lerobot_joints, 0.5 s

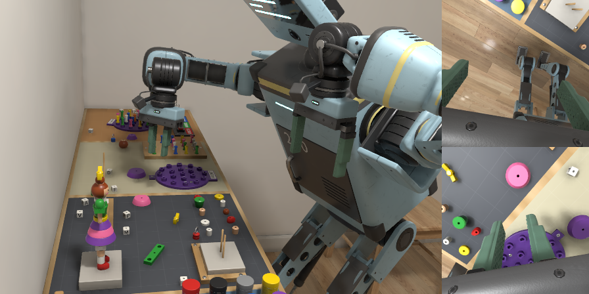R joints 120 56 -81 125 91 -91 34, 439 -221 137, 10 7 -99, 58 -82 0, 28. L joints 156 60 -88 132 126 -102 76, 321 244 282, 0 0 -100, 0 -100 0, 110. Torso joints 367. Base. Camera 876 809 576, -49 -80 -35, -86 50 8
{"right_j1.pos": 119.7, "right_j2.pos": 55.7, "right_j3.pos": -81.0, "right_j4.pos": 124.9, "right_j5.pos": 91.0, "right_j6.pos": -91.3, "right_j7.pos": 34.0, "right_grip.pos": 25, "left_j1.pos": 155.7, "left_j2.pos": 60.4, "left_j3.pos": -88.1, "left_j4.pos": 132.3, "left_j5.pos": 125.8, "left_j6.pos": -101.6, "left_j7.pos": 76.0, "left_grip.pos": 100, "t1.pos": 367.4, "forward.pos": 0.0, "left.pos": 0.0, "turn_left.pos": 0.0}

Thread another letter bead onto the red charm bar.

{"right_j1.pos": 119.4, "right_j2.pos": 34.2, "right_j3.pos": -82.7, "right_j4.pos": 111.8, "right_j5.pos": 87.7, "right_j6.pos": -89.2, "right_j7.pos": 30.2, "right_grip.pos": 25, "left_j1.pos": 156.0, "left_j2.pos": 60.4, "left_j3.pos": -87.9, "left_j4.pos": 132.2, "left_j5.pos": 126.1, "left_j6.pos": -101.8, "left_j7.pos": 76.0, "left_grip.pos": 100, "t1.pos": 364.8, "forward.pos": 0.0, "left.pos": 0.0, "turn_left.pos": 0.0}
